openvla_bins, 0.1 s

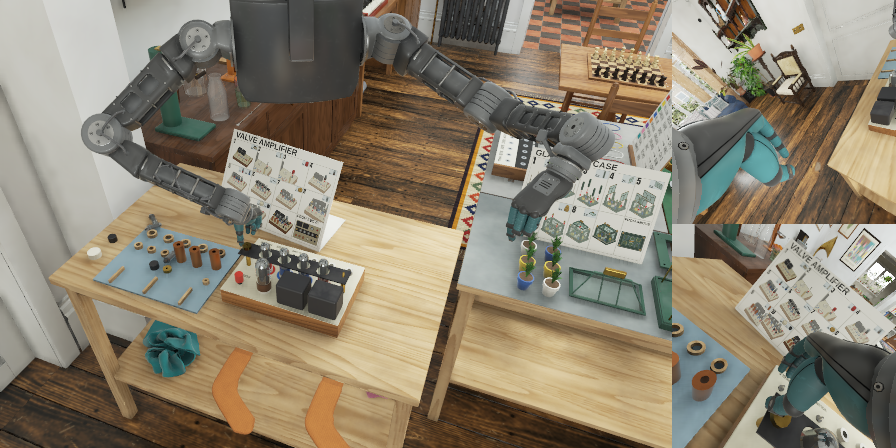R -264 37 1492, -4 77 63, 22 -61 76, 41, tips 21 18 125, 23 75 126, 6 74 126, -10 41 66. L 366 18 1016, -8 79 61, 77 -34 54, 4, tips 15 -33 124, 16 -61 125, 7 -43 74, -10 -40 66. Base. Camera 1936, 3 -77 -63

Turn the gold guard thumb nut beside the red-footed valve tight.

130 128 128 128 128 128 103 128 128 128 128 128 128 128 128 128 128 128 128 128 128 128 128 128 128 13 128 128 128 128 128 128 128 128 128 128 128 128 128 128 128
